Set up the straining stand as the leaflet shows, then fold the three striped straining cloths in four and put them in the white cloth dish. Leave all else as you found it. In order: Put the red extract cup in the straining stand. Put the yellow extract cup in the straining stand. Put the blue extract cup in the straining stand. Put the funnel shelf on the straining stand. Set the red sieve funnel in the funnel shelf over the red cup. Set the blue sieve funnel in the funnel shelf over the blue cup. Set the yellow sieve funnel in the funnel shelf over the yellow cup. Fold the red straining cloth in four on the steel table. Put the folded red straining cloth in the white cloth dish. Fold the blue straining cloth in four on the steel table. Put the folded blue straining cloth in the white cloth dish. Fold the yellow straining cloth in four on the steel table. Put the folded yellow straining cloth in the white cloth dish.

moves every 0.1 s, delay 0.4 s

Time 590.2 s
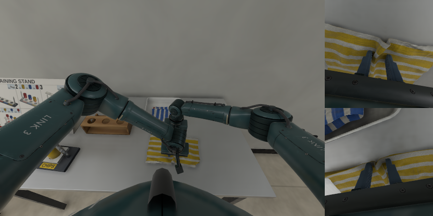C543 R518646345500600495599500488027e577568306 L515646321502598521401500512026e454547312 E500543

R500502500500500500496 L499502500500500500495
hold
R500501500
hold
L500501500
hold
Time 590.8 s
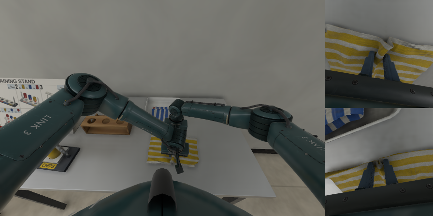C543 R518646345500600495599500488022e576568306 L515646321502598521401500512021e454547312 E500543

hold
R500501500500500501493 L500501500500500500494
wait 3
R501502500500500500495 L500502501500500500494
hold
L500501500
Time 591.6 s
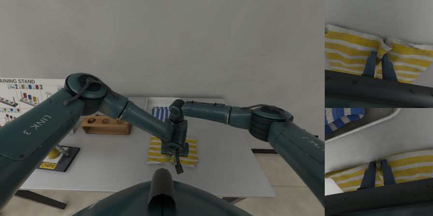C543 R518646345499600495599500488015e577568306 L515646321502598521401500512015e454547312 E500543

hold
R501501500500500499496 L500501500499500500497
hold
R500501500500500500504 L500501500500500500504
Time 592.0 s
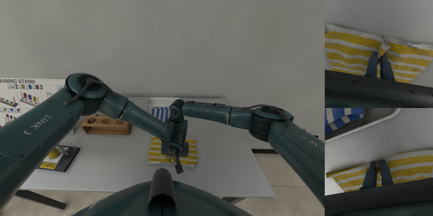C543 R518646345499600495599501489011e577568306 L515646321502598521401500512008e454547312 E500543

hold
R500501500499500500497
hold
R500501500500500500504
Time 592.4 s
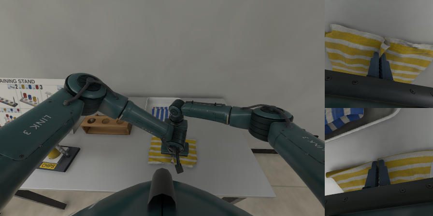C543 R518646345500600495599500489005e577568306 L515646321502598520401500512003e454547312 E500543

hold
hold
R500500500 L500500500
R500500500500500500497 L500500500500500500497
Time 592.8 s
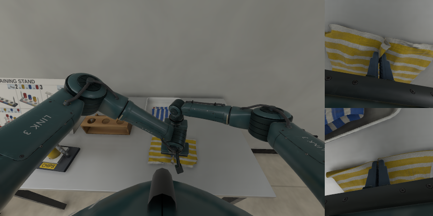C543 R518646345499600495599500489004e577568306 L515646321502598521401500512005e454547312 E500543

L501501501
R500501500
L501501501500500499500
hold
R500500500 L500500500
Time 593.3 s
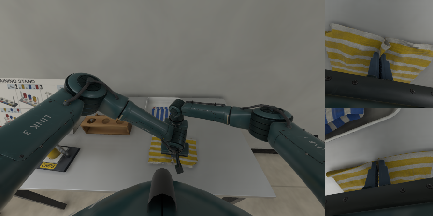C543 R518646345499600495599500489005e577568306 L515646321502598521401500512003e454547312 E500543

hold
hold
hold
hold
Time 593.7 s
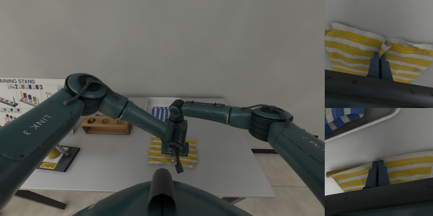C543 R518646345499600495599500489003e577568306 L515646321503598521401500512003e454547312 E500543

R500498500 L500498500
R500496500 L500496500
R500493500 L500493500
R500491500 L500491500
R500489500 L500489500
R501488500 L500488500
R500487500 L500487500
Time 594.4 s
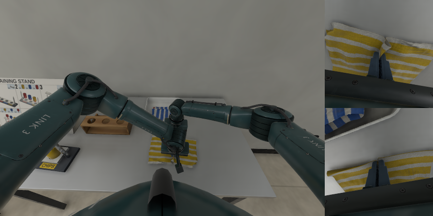C543 R518645345499600495599500489003e577568306 L515645321503598521401500512003e454546312 E500543

R500487500 L500486500
R500487501 L499486500
R500487500 L500487500
R500488500 L501489499
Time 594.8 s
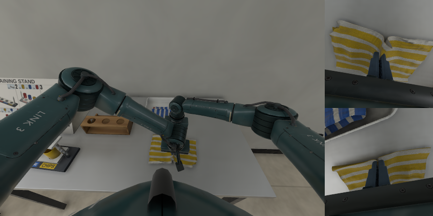C543 R518640345499600495599500489003e579566307 L515641321503598521401500512003e453543312 E500543

R500490500 L500489500
R500491500 L499491500
R500493500 L500493500
R500495500 L500495500
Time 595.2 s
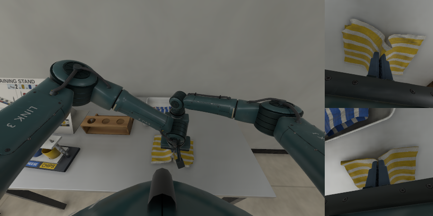C543 R518634345499600495599500489003e580563307 L515634321503598521401500512003e451539313 E500543

R500496500 L500496500
hold
hold
hold
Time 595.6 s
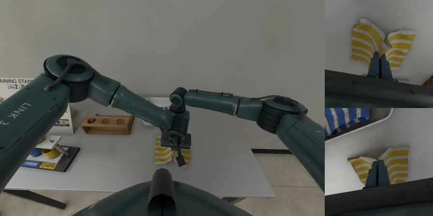C543 R518630345499600495599500489003e581561307 L515630321503598521401500512003e450536312 E500543

hold
R500498500 L500498500
R500496500 L500495500
R500492500 L500492500
R500490500 L500491500
R500487500500501500500 L500488501
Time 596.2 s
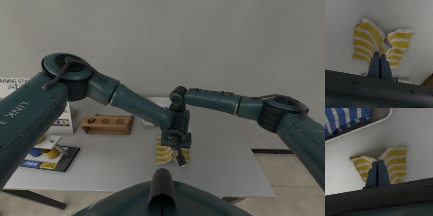C543 R518629345499600495599500489003e581561308 L515629321503598521401500512003e450536312 E500543

R500485500 L500484501
R500482500 L499481500501501500500
R500479500501501500500e503487502 L499480500
R500477500e503485502 L499477501501501500500
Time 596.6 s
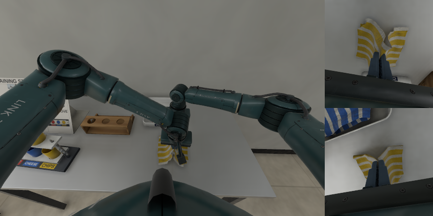C543 R518626345499600495599500489003e581559308 L515626321503598521401500512003e449534312 E500543

R500476501501502500500 L498476502502502501500
R499477502502503500500 L497477503503503501500
R499479503503505500500 L495478503504505500500
R498482505504507501500 L493482506505507500500
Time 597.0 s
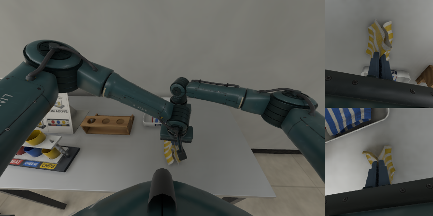C543 R518618345499600496599500487003e583555308 L515618321503598522401500513003e447529312 E500543

R498485507505508501500 L492486509507508501500
R499490508506509501500 L491490511507509501500
R499492508506509502500 L490492511507510501500
R498493508506509502500 L490493511507509502500
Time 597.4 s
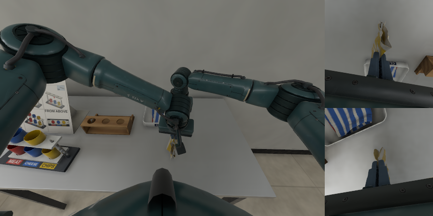C543 R518608346499600499598501482003e584550309 L514608323504597526402499518003e444522310 E500543

R498493509506510502500 L491494511507509502500e492490496
R498495508506509503500 L492494511507509502500
R498495508506509503500 L491495511507509503500
R498496508506509503500 L492496512507509503500
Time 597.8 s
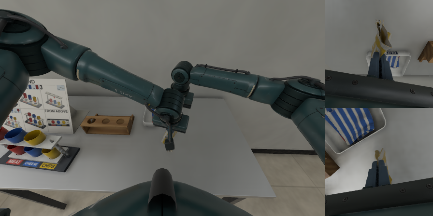C543 R517603349497600508595505470003e585548309 L510603327507594535405495531003e439518309 E500543

R499496507506508503500 L493496511506509502500
R500498504503505502500 L495498507
L499499502501502501500
hold
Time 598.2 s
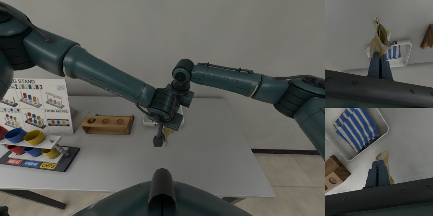C543 R516600353495598517590512457003e586547308 L506600332509590544410488543003e435514307 E500543

hold
hold
hold
hold
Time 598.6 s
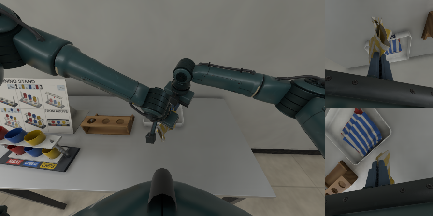C543 R516599355494597523586517451003e587547308 L504599335511587548415484549003e433513307 E500543

L500500500
hold
hold
hold
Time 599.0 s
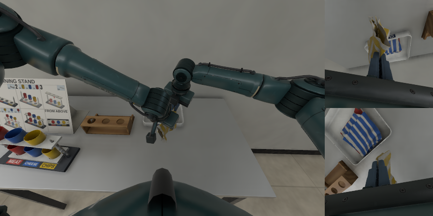C543 R516599355494597523586517451003e587547308 L504599335511587548415483549003e433513307 E500543

hold
hold
hold
hold
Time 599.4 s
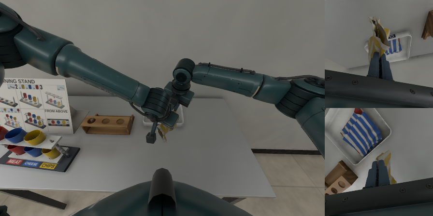C543 R516599355494597523586517451003e587547308 L504599335511587548415483549003e433513307 E500543

hold
hold
hold
hold
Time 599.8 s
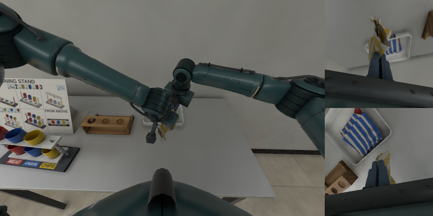C543 R516599355494597523586517451003e587547308 L504599335511587548415483549003e433513307 E500543

hold
hold
R500499503503504501500 L497498505503504501500
R500497507505508503500 L494497511506507503500
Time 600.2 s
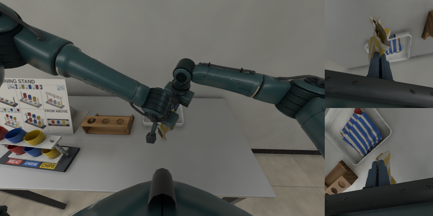C543 R516599355494597523586517451003e587547308 L504599335511587548415483549003e433513307 E500543

R500497508506509504500 L493497513507509504500
R500497507506509505500 L495497513507509504500
R501497507506508505500 L496497513506509504500
R501497507506508505500 L495497513506508504500
R501497507506508505500e505499498 L495497513507508504500
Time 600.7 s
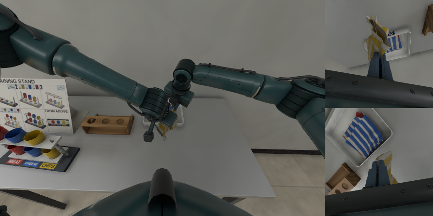C543 R516599356493596527582521447003e587547308 L502599337512585551418480553003e432512306 E500543

R501497507506508506500 L496497513507509505500
R501497506505508506500 L496497513506509505500
R502498506505508506500 L496497513506508505500
R501498506506508506500 L496498513506508505500
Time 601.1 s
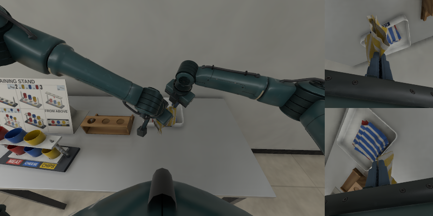C543 R516597359490593537573532439003e590548307 L500597343514581557427469561003e430512305 E500543

R501498506506508507500 L497498513506508506500
R501498507506507507500 L497498514506508506500e497503501
R501498508506507506500 L497498515507508506500e493509502
R500498508506507507500 L497498515507507506500e495507502
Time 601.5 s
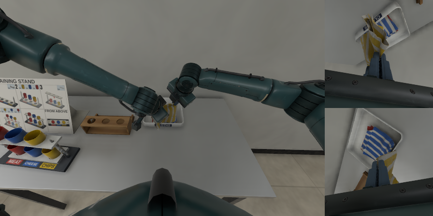C543 R517596362487588546562543434003e592549305 L498596349516576563438458566003e429511305 E500543

R500498509506507507500 L497498516506507506500e499503501
R501498510506506507500 L498498518506507506500e498506502
R501500511507506507500 L498499519507507506500e496511503
R501500513507506507500 L498499521507506506500e499509503
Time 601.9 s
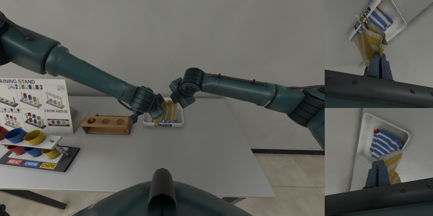C543 R517595365485582555549555432003e594552304 L497595355517571568451446569003e428512305 E500543

R501499515507506507500 L499499523507506506500
R501500517506506506500 L500500523506506506500
R500501519506505505500 L500501524506505506500
R500503520506504505500 L499502525505504505500
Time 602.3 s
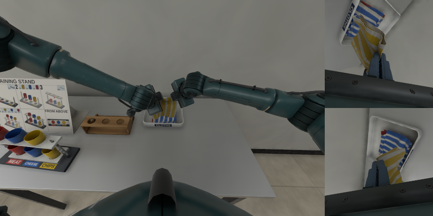C543 R518595370482574564536566434003e596555303 L496595363518566573464436568003e426515306 E500543

R500503520505503505500 L500503525504503504500
R500504520504503504500 L500504524504503504500
R501504520504503503500 L500504524504503503500
R501504520504502503500 L500505523504502503500
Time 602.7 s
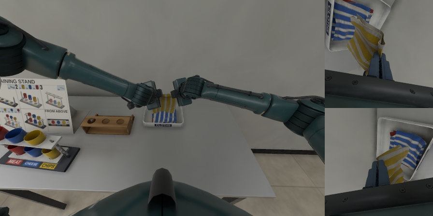C543 R518595377482566573524575438003e595558302 L495595373519561577476427564003e429517307 E500543

R500505519503502503500 L499505522503502503500
R500505518503502502500 L500504521503502502500
R500504517503501502500 L500504519503501502500
R500504515502501502500 L500504517502501502500
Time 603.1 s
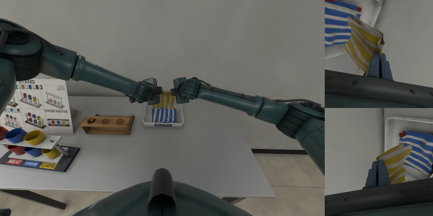C543 R518597386481560578516580442003e592562303 L495596385519557580484422560003e433521309 E500543

R500503513502501502500 L500503515502501501500
R500503512502501501500 L500503513502501501500
R500503511502501501500 L500503511
R500502509 L500502509501500501500
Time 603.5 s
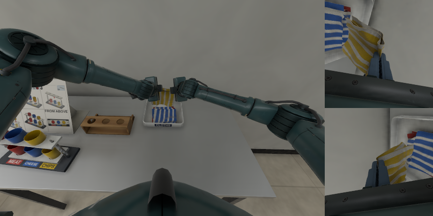C543 R518599395481556581512583446003e588564304 L495599394519554582488418557003e437526311 E500543

R500502507 L500502507501500501500
R500501505 L500501506
R500500504501500501500 L500501505
hold
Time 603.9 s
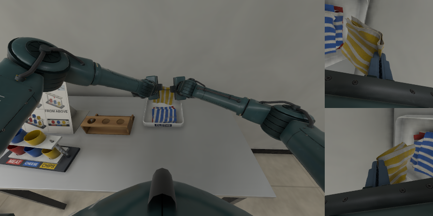C543 R518600400481553583509585448003e585565305 L495600400520553583490417555003e440529312 E500543

hold
hold
hold
hold
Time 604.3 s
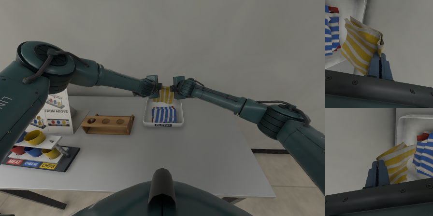C543 R518601403481552583509585449003e583566305 L495601403519552583491417555003e441531312 E500543

hold
R500502502 L500501502501500500500
R500503504501500499500 L500503504502499499500
R499506507503500499500 L500506507502499498500
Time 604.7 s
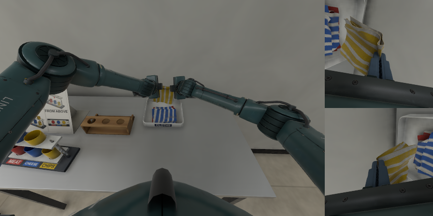C543 R518601403481552583508585449003e583566305 L495601403519552583491417554003e441531312 E500543

R500508509503500499500 L500508509502498497500
R501510510503499499500 L500509510502498496500
R500512509504499499500 L500512510502498495500
R500514507503499499500 L499514508502498496500
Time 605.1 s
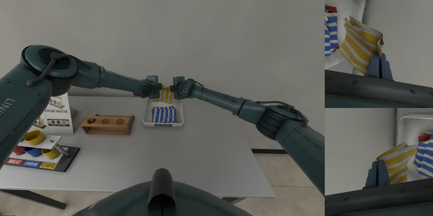C543 R518602404481551584509586450003e582566305 L495602404519551584490416553003e442532312 E500543

R499514504502500499500 L500515504501498497500
R500514498500500499500 L501514497499499498500
R501513492497500500500e503501499 L501513492497499499500
R501510488496500500500 L500510488497500500500
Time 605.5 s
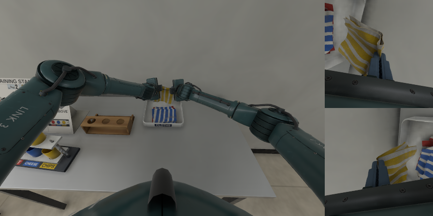C543 R518607408481547586511588454003e579569305 L495607409519547586483415550003e443540313 E500543

R500507485496500500500 L500508485497500501500
R499506483497500501500 L499505484497501501500
R500504484497501502500 L499504484498502503500
R500504484497502502500 L500504483498502504500
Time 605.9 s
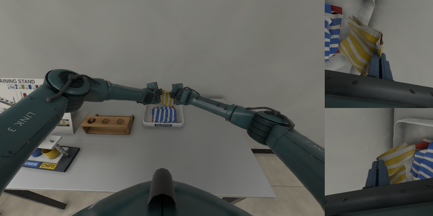C543 R518613407481549585512587453003e578571305 L496612407519549585480417552003e443545313 E500543

R500504484498502502500 L500504484499502503500
R500505484498501502500 L499505484499502503500
R500506485497500501500 L500506485498502503500
R500505492 L501504492
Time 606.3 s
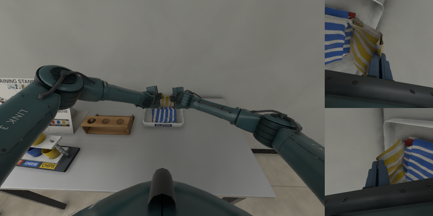C543 R518615399481553583510585448003e582572303 L495615400519552583483418555003e440543313 E500543

R500502497
L500501500
hold
hold
